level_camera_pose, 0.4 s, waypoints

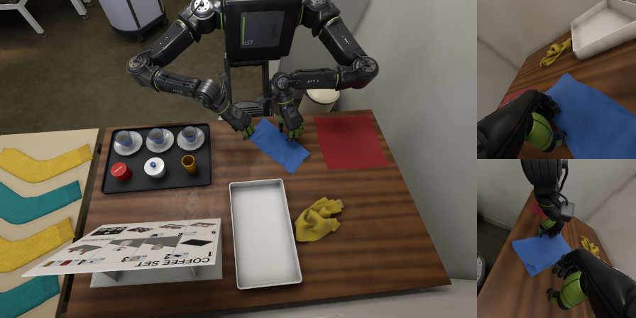R 18 715 483, 4 100 -1, 96 -4 -29, 30, tips 15 24 124, 21 69 125, 4 69 125, -13 70 122, -28 71 109. L 203 773 501, -1 100 -5, -52 4 85, 35, tips 15 -22 124, 21 -72 126, 4 -72 125, -13 -72 122, -28 -74 109. Base. Camera 802, 1 90 44, 100 -1 0
R504679371504600499596496471030t500500500i500500500m500500500r500500500l500500500 L551693375499600495448504585035t500500500i500500500m500500500r500500500l500500500 B500500500

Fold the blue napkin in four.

R505679371504600499596496471030r500499500 L551697375499600495448504586035
